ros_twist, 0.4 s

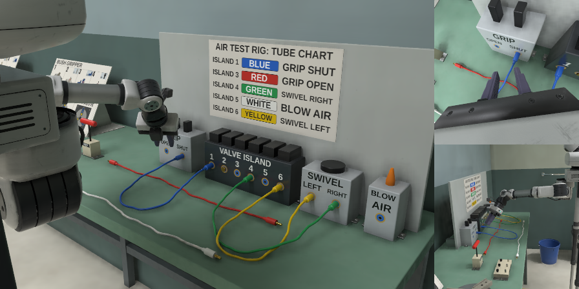R 762 355 121, 50 39 -77, 60 -80 -1, 32. Base. Camera 16 -583 521, 68 66 -33, 69 -72 -1

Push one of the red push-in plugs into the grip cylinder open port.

twist: {linear: {x: -0.040, y: 0.150, z: 0.002}, angular: {x: 0.02, y: -0.03, z: 0.71}}
gripper: {position: 0.032}
cmd_vel: {linear: {x: 0.000, y: 0.000}, angular: {z: 0.000}}
